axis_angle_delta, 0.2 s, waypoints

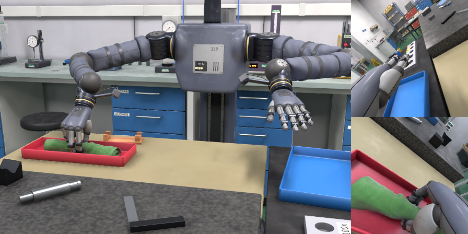R 635 -284 819, 1 1 -100, 100 -2 1, 19, tips 13 28 124, 24 61 126, 7 63 125, -11 43 56, -22 42 51. L 627 315 911, 29 8 -95, -92 -25 -31, 30, tips 55 -104 75, 27 -143 97, 5 -153 102, -18 -144 98, -40 -122 85. Base. Camera 1682 348 1238, -92 -29 -26, -29 96 -1

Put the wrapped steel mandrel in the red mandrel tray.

right position: -0.1 0.0 0.0; rotation: -0.80 0.58 0.17 0.2; gripper: 0.4; thumb: 0.4 2.4 -0.8; index: -0.2 -1.0 -0.4; middle: -0.1 -0.7 -0.4; ring: 0.0 0.0 0.1; little: 0.1 -0.1 0.1
left position: 0.0 0.0 0.0; gripper: 3.0; thumb: 0.0 0.0 0.0; index: 0.0 0.0 0.0; ring: 0.0 0.0 0.0; little: 0.0 0.0 0.0
base: 0.0 0.0 0.0
